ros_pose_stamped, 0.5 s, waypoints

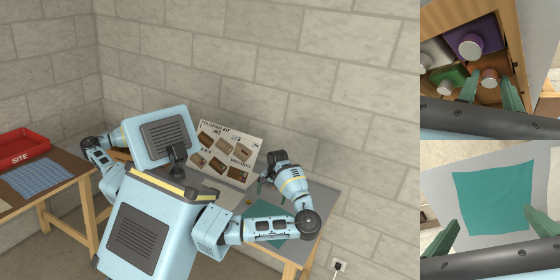R 411 -329 193, 0 0 -100, 1 100 0, 110. L 447 476 100, 13 32 -94, -92 40 1, 36. Base. Camera -798 -701 1137, 76 45 -48, 53 -84 6
right_pose: {position: {x: 0.4108, y: -0.3292, z: 0.1927}, orientation: {x: 0.004, y: 1.000, z: -0.002, w: 0.002}}
right_gripper: {position: 0.1100}
left_pose: {position: {x: 0.4472, y: 0.4758, z: 0.1005}, orientation: {x: -0.540, y: 0.823, z: 0.099, w: 0.145}}
left_gripper: {position: 0.0359}
base: {forward: 0.0000, left: 0.0000, turn_left: 0.000}

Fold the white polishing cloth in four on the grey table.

right_pose: {position: {x: 0.4109, y: -0.3293, z: 0.1932}, orientation: {x: 0.000, y: 1.000, z: 0.001, w: 0.000}}
left_pose: {position: {x: 0.4473, y: 0.4736, z: 0.1471}, orientation: {x: -0.541, y: 0.823, z: 0.093, w: 0.144}}
left_gripper: {position: 0.0389}
base: {forward: 0.0001, left: -0.0004, turn_left: 0.000}
